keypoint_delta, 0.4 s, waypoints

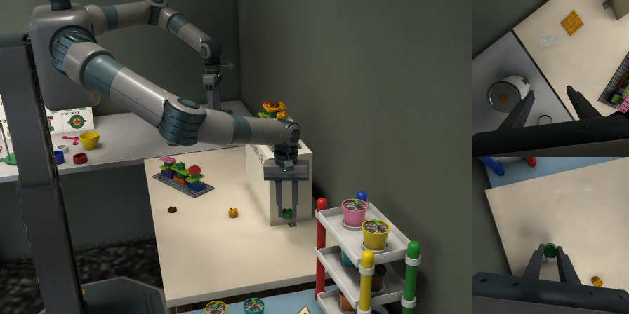R 115 822 1410, 1 100 0, -99 1 13, 30. L -121 733 2105, 0 100 0, -22 0 -98, 80. Base. Camera 911, -2 41 91, 100 5 0

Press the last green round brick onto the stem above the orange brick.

R389480510467500506527498498 L500500500 B500500500
